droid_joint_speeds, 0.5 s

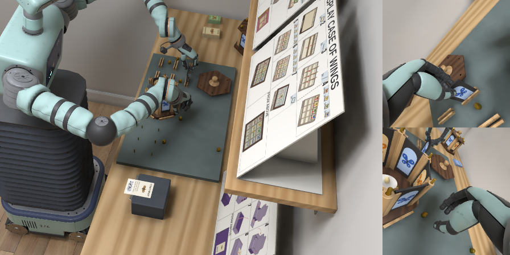R joints 89 45 -74 88 92 -59 36, 591 -30 919, 0 0 -100, 70 72 0, 24, tips 12 21 105, 20 58 106, 6 58 105. L joints 99 67 -93 104 79 -63 86, 594 204 927, 0 1 -100, -100 6 0, 5, tips 13 -31 105, 20 -49 106, 6 -49 106. Torso joints 203. Base. Camera 636 -1214 2199, 0 65 -76, 99 10 9

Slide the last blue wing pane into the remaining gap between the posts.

[0.00, 0.00, 0.00, 0.00, 0.00, 0.00, 0.00, 0.70, 0.000, 0.000, 0.000, 0.000, 0.000, 0.000, 0.000, 0.000, 0.000, -0.03, -0.01, 0.00, 0.00, -0.05, 0.02, 0.02, 1.00, 0.000, -0.007, -0.003, 0.000, 0.001, -0.001, -0.002, 0.004, -0.003, 0.000, 0.000, 0.000, 0.000]
